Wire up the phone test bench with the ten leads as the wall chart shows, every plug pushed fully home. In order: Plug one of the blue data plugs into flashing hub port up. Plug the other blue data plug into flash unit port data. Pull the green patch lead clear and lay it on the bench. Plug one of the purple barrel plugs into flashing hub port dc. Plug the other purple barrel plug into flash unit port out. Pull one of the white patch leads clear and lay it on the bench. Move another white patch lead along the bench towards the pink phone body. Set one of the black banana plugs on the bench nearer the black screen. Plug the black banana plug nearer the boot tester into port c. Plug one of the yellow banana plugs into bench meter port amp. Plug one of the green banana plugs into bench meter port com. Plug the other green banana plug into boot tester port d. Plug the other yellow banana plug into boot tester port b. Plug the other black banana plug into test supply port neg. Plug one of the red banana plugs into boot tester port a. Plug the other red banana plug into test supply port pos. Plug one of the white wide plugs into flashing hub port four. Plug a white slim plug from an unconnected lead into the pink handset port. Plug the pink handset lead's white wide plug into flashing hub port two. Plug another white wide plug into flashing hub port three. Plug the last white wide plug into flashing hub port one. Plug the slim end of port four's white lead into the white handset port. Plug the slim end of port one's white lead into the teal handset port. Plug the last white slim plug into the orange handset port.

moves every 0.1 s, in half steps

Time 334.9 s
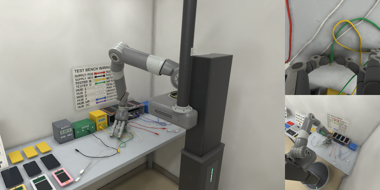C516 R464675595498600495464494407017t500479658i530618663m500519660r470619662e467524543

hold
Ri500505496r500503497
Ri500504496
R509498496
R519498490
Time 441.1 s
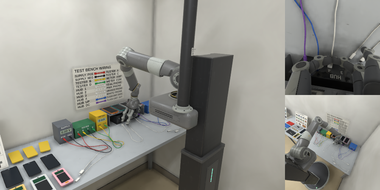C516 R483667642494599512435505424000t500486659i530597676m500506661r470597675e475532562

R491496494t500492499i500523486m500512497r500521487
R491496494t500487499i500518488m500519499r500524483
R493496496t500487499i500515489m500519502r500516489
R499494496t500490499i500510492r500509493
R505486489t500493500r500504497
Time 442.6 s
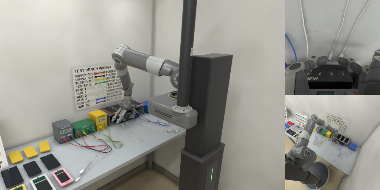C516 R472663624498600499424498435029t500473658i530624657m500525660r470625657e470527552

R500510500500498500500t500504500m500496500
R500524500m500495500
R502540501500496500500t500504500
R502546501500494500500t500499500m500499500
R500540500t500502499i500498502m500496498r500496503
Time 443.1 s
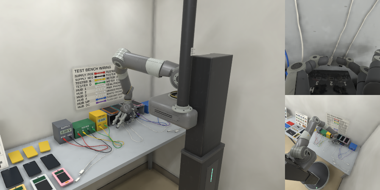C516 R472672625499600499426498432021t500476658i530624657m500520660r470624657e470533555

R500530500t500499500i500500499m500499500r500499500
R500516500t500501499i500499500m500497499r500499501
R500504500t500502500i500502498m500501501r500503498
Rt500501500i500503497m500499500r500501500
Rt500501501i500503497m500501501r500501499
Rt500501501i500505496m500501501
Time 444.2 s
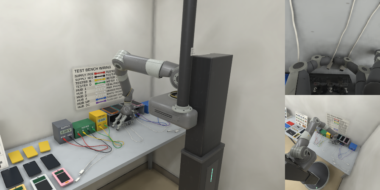C516 R472675624499600499426498432009t500482657i530624657m500515660r470625657e470536555

Rm500495500
Rt500503500m500495500
Rt500504500m500495500
Rt500504500m500495500
Rt500504500m500495500
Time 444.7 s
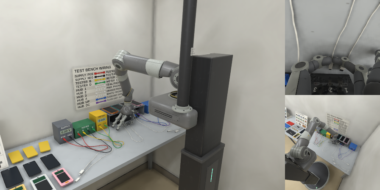C516 R472675624499600499426498432000t500486658i530624657m500508660r470625657e470536555

Rt500504500m500499500
Rt500501499i500499501m500497498r500499501
Rt500503498i500497503m500494496r500494505
Ri500495505r500493506
Ri500493506r500492506
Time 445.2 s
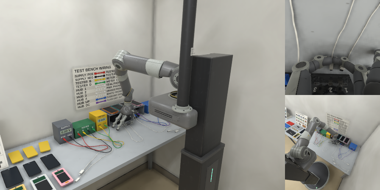C516 R472675624499600499426498432000t500487658i530622659m500507660r470620661e470536555

Ri500492506m500493497r500492506
Rt500504498i500492506m500492496r500492506
Ri500492506r500492505
Rt500505497i500492505m500491495r500492505
Ri500492505r500492505
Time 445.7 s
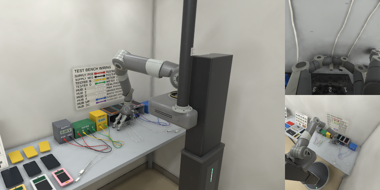C516 R472675624498600498427497432000t500487658i530614666m500507661r470613666e470536556

R503496503i500492505r500492505
R503488503i500492505r500492505
R502480501i500492505r500492505
R500474500i500492505r500492505
R500468500i500492504r500491504
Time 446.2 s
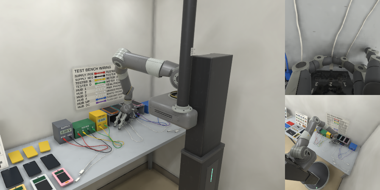C516 R472672624498600499426498432000t500487658i530605671m500507661r470604671e470532555

R500468500i500493504r500492504
R502474501
R502480501i500496502
R500490500
hold
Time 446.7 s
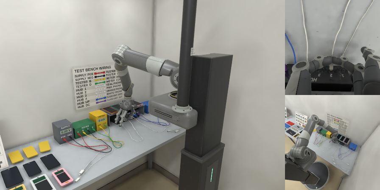C516 R472665624498600499426498432000t500487658i530595676m500507661r470595676e470528553

hold
hold
R510484494t500507496i500501499m500488493r500501499
R521466489499498498500t500509495m500485491r500501500
R535446484497498497500
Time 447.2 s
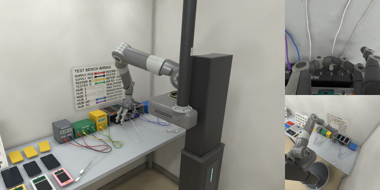C516 R475660622499600498427499432000t500487658i530595676m500506661r470596676e470525552

R547432485495498495500i500499500m500485490r500499500
R554434499495496495500e511460490
R558446517495496495500r500499500
R565466544496498493500
R578482568496496493500
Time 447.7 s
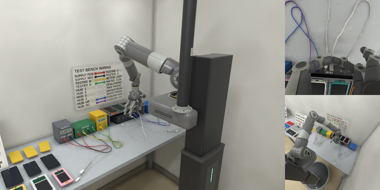C516 R492645628505600495429500430000t500487658i530594676m500506661r470595676e474516553

R587492580496496493500
R589498581496496493500
R578500572496496493500
R560500563497498495500
R527506563
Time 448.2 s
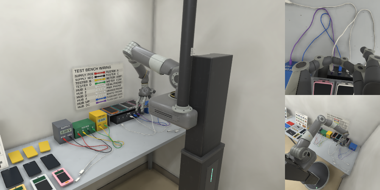C516 R513645648510599491431500427000t500487658i530594676m500506661r470595676e485523571

R497516559501498498500
R479518548
R477514533
R485506517
hold
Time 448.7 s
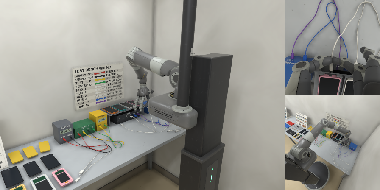C516 R509648658511599491432501427000t500487658i530594676m500506661r470595676e489532578

hold
hold
R494500507506498493500
R490500514507494487500
R488500513508494486500
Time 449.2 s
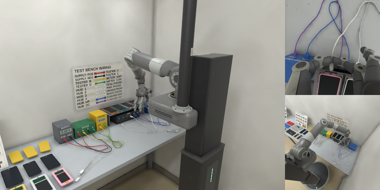C516 R508648659516599494434506425000t500487658i530594676m500506661r470595676e487534577

R491500510507494489500
R494500509504496493500
R494500507
R495502503
R498502501
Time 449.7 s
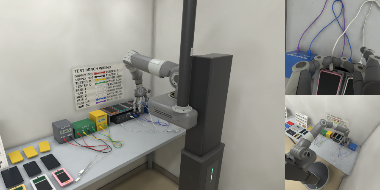C516 R506648662522598498436513424000t500487658i530594676m500506661r470595676e484537575

hold
hold
hold
R499500502
R497502503
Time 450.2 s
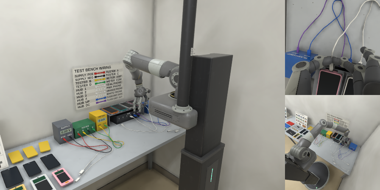C516 R506648662522598498436513424000t500487658i530594676m500506661r470595676e484537575

hold
R495502503
R493502504
R487500503
R481498501
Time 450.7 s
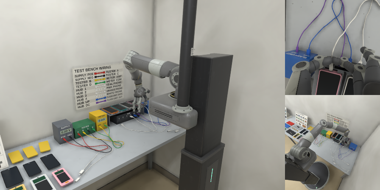C516 R505649662522598497436512424000t500487658i530594676m500506661r470595676e485538575

R483496502
Rt500510494m500485490
Ri500501500
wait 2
R490500506501498502500
R490500508503494505500
